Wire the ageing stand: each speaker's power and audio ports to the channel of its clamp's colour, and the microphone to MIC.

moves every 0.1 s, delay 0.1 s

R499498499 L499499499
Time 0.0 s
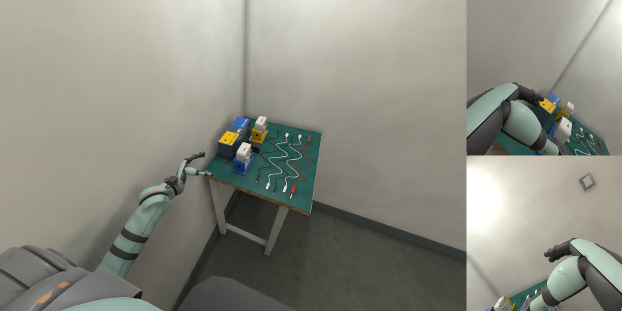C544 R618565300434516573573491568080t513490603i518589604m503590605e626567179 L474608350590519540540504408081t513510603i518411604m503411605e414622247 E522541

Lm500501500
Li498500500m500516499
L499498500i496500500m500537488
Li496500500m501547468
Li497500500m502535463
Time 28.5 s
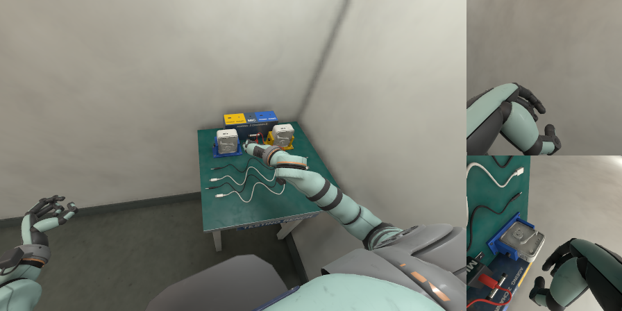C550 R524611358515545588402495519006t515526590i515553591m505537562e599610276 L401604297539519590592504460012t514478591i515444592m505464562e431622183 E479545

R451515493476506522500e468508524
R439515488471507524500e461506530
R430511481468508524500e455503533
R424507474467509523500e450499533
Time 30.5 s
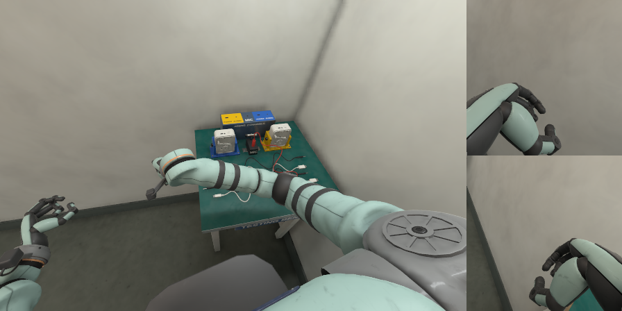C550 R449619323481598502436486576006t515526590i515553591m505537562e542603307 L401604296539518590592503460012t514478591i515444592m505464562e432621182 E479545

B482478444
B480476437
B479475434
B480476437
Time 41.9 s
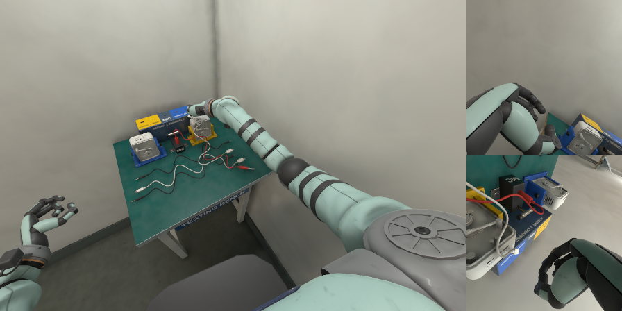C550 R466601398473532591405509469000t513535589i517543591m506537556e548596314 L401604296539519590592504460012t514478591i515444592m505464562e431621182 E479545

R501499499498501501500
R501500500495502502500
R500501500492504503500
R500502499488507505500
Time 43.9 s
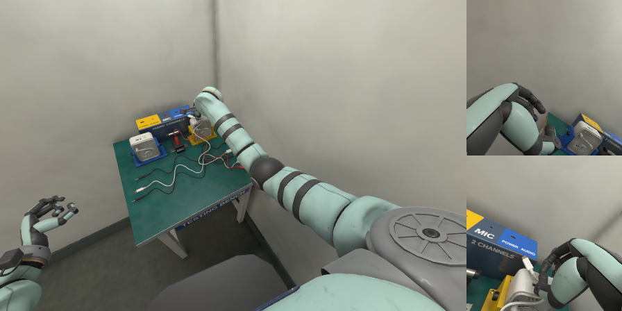C550 R466611396468594514495484599000t513534589i517543591m506537557e526591310 L401604296539519590592504460012t514478591i515444592m505464562e431621182 E479545

R503498501493525513500
R504498501495521511500e494497499
R503497501497517509500e496497500
R503497500498512507500
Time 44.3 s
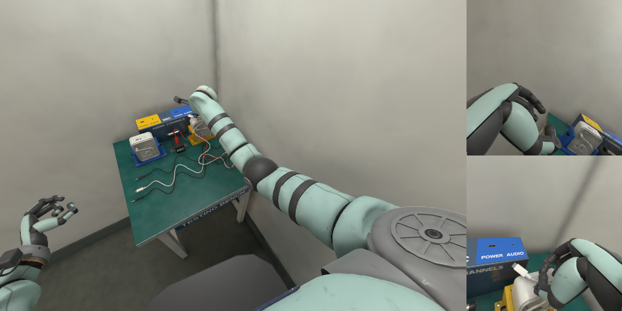C550 R466611397456588518532496595000t513534589i517543591m506537557e523590310 L401604296539519590592504460012t514478591i515444592m505464562e431621182 E479545

R502498499499507504500
R501498500500504502500
hold
R501499499500500500500
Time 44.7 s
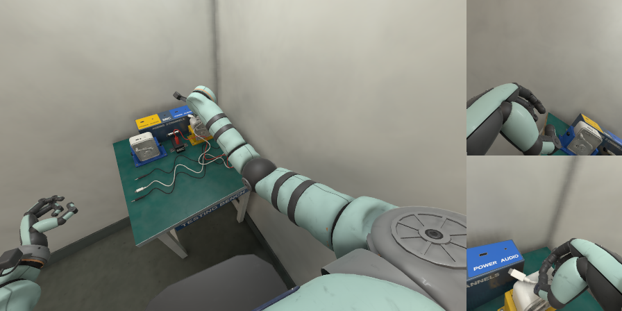C550 R466610398454586522542500591000t513534589i517543591m506537557e522590309 L401604296539519590592504460012t514478591i515444592m505464562e431621182 E479545

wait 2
Rt501500500i500500499m500500501
Rt501496500i500504500m500500503
Rt500491501i499509501m500500505
Rt500491501i499510502
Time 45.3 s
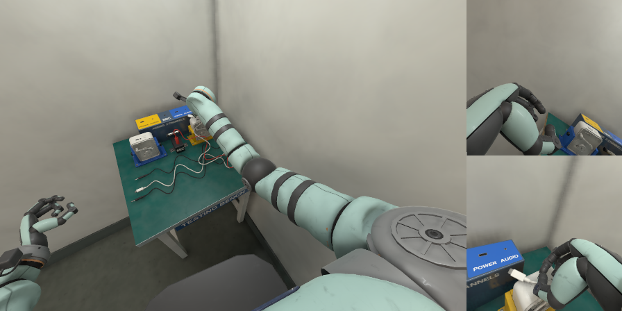C550 R466610398454586521542500591000t514531590i517547591m506537560e522590309 L401604296539519590592504460012t514478591i515444592m505464562e431621182 E479545

Ri499507501
Rt501498500i499503500
R498501501i499500500
R493507503i499499500
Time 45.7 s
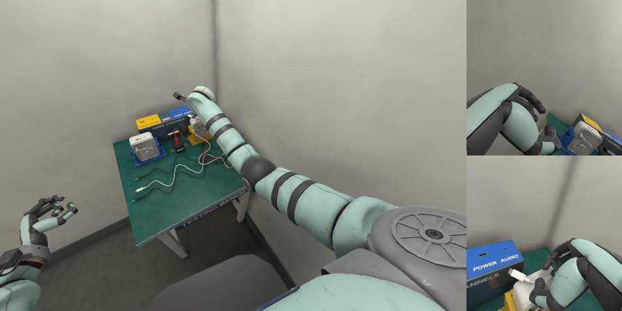C550 R466610398454586521542500591008t514525590i516554592m506537562e522590309 L401604296539519590592504460012t514478591i515444592m505464562e431621182 E479545

R492510503
R494510502t500501500
R497509501
R499506500
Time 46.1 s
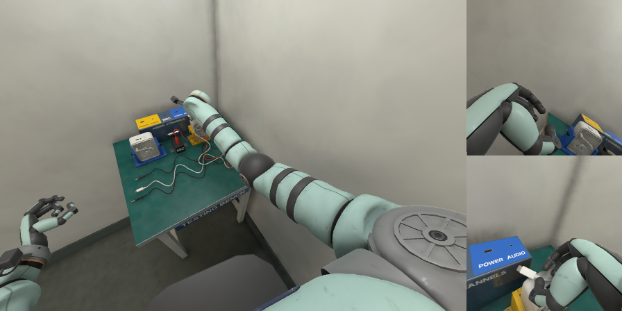C550 R463615399454586521542500591007t515526590i515553592m506537562e521587310 L401604296539519590592504460012t514478591i515444592m505464562e431621182 E479545

R501503499
hold
hold
Rt500502500i500496499
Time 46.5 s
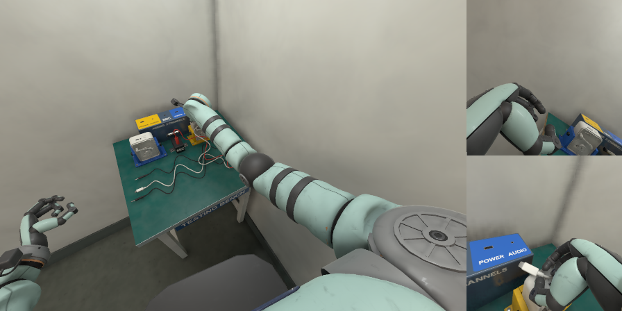C550 R462617399454586522542500591006t515526590i515553592m506537562e520587310 L401604296539519590592504460012t514478591i515444592m505464562e431621182 E479545

Rt500504500i501495499
Ri501495500
Rt500503500i501495500
Rt500502500i500495500
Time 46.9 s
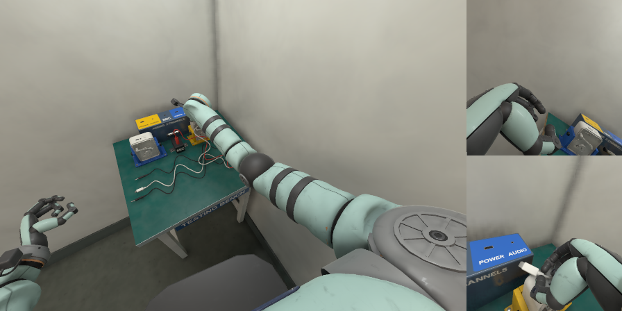C550 R462617399454586521542500591001t515529590i516548592m506537562e520587310 L401604296539519590592504460012t514478591i515444592m505464562e431621182 E479545

Rt500503500i500495500
Rt500499500i500499500
Rt501503498i501497497m500500499
Rt501509495i502491494m500500497
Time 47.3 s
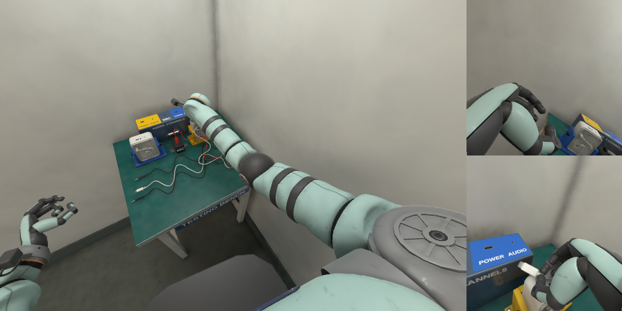C550 R462617399454586521542500591000t515530590i516545592m506537562e520587310 L401604296539519590592504460012t514478591i515444592m505464562e431621182 E479545

Rt501512494i502489494
Rm500500497
Rt501509496i502491495m500500497
Rt500506497i501494496
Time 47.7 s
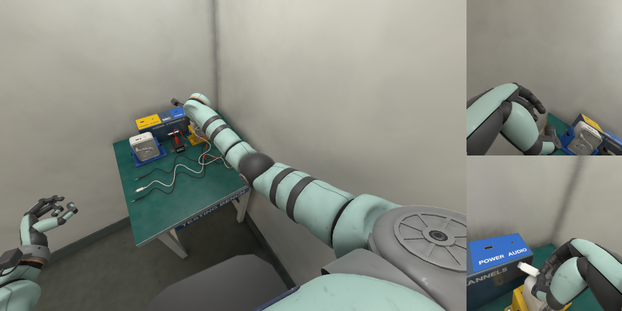C550 R462617399454586521542500591000t515531590i516544592m506537559e520587310 L401604296539519590592504460012t514478591i515444592m505464562e431621182 E479545

Rm500500497
hold
R501497499t501507497i502493496m500500498
R501491499t501509496i502492495m500500498
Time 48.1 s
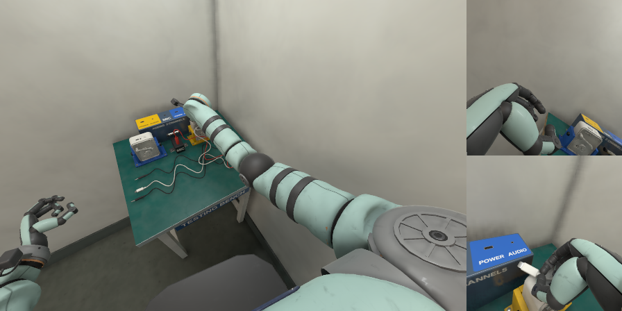C550 R462617399454586521542500591000t515531591i517544592m506537555e520587310 L401604296539519590592504460012t514478591i515444592m505464562e431621182 E479545

R501484499m500500498
R501479499t501509495m500501498
R501478499i502491494
R501486499
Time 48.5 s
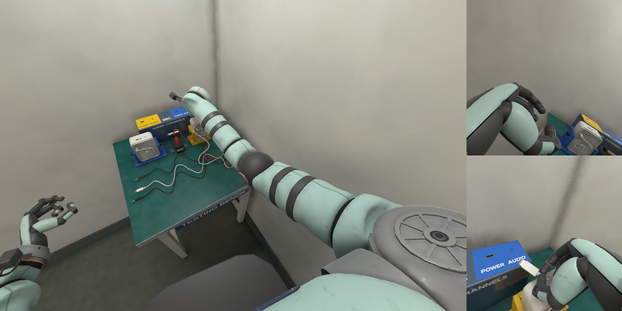C550 R462610399454586522542500591000t514532590i516544592m506538553e520586311 L401604296539519590592504460012t514478591i515444592m505464562e431621182 E479545

hold
hold
hold
hold
R502498499
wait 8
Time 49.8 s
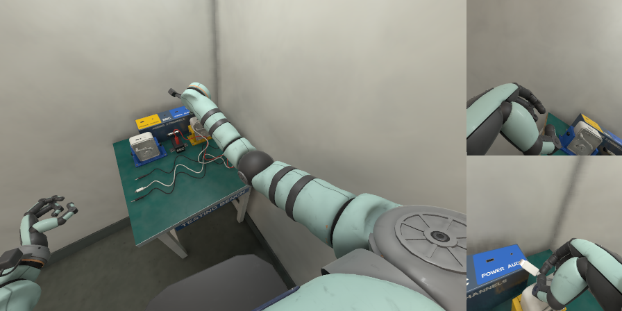C550 R462609399454586521542500591000t514532590i516544592m506538553e519585311 L401604296539519590592504460012t514478591i515444592m505464562e431621182 E479545

hold
hold
hold
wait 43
R501498499500499500500
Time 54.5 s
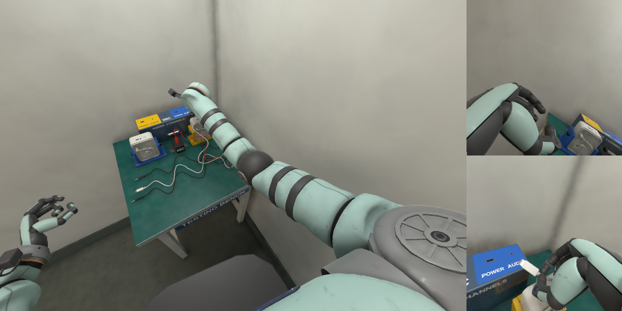C550 R462609399454586521542500591000t514532590i516544592m506538553e519585311 L401604296539519590592504460012t514478591i515444592m505464562e431621182 E479545

R502498500499497499500
R503497501498493496500
R503496501497489493500
R503495501497484490500
